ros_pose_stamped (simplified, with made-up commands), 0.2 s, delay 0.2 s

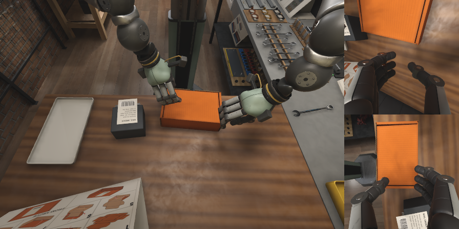R 563 -95 167, 2 42 -91, 100 -3 0, 55, tips 0 -37 144, 23 36 147, 0 36 146, -23 35 147. L 674 89 160, -2 -41 -91, 2 91 -41, 25, tips 0 23 145, 23 -21 147, 0 -20 147, -23 -20 147. Base. Camera 926 -104 612, -52 2 -86, 0 100 2
right_pose: {position: {x: 0.5634, y: -0.0947, z: 0.1670}, orientation: {x: -0.700, y: -0.681, z: -0.155, w: 0.148}}
right_gripper: {position: 0.0551}
right_thumb: {thumb_x: 0.0000, thumb_y: -0.0370, thumb_z: 0.1444}
right_index: {index_x: 0.0230, index_y: 0.0359, index_z: 0.1468}
right_middle: {middle_x: 0.0000, middle_y: 0.0358, middle_z: 0.1462}
right_ring: {ring_x: -0.0230, ring_y: 0.0355, ring_z: 0.1466}
left_pose: {position: {x: 0.6741, y: 0.0891, z: 0.1596}, orientation: {x: -0.013, y: -0.978, z: 0.210, w: 0.007}}
left_gripper: {position: 0.0254}
left_thumb: {thumb_x: 0.0000, thumb_y: 0.0227, thumb_z: 0.1453}
left_index: {index_x: 0.0230, index_y: -0.0210, index_z: 0.1468}
left_middle: {middle_x: 0.0000, middle_y: -0.0204, middle_z: 0.1468}
left_ring: {ring_x: -0.0230, ring_y: -0.0203, ring_z: 0.1469}
base: {forward: 0.0000, left: 0.0000, turn_left: 0.000}

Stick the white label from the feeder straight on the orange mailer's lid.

right_pose: {position: {x: 0.5594, y: -0.0947, z: 0.1698}, orientation: {x: -0.700, y: -0.681, z: -0.157, w: 0.146}}
right_gripper: {position: 0.0554}
right_thumb: {thumb_x: 0.0000, thumb_y: -0.0372, thumb_z: 0.1444}
right_index: {index_x: 0.0230, index_y: 0.0361, index_z: 0.1469}
right_middle: {middle_x: 0.0000, middle_y: 0.0355, middle_z: 0.1463}
right_ring: {ring_x: -0.0230, ring_y: 0.0358, ring_z: 0.1467}
left_pose: {position: {x: 0.6693, y: 0.0894, z: 0.1628}, orientation: {x: -0.013, y: -0.978, z: 0.210, w: 0.004}}
left_gripper: {position: 0.0260}
left_thumb: {thumb_x: 0.0000, thumb_y: 0.0226, thumb_z: 0.1453}
left_index: {index_x: 0.0230, index_y: -0.0213, index_z: 0.1465}
left_middle: {middle_x: 0.0000, middle_y: -0.0207, middle_z: 0.1468}
left_ring: {ring_x: -0.0230, ring_y: -0.0207, ring_z: 0.1470}
base: {forward: -0.0186, left: 0.0000, turn_left: 0.000}
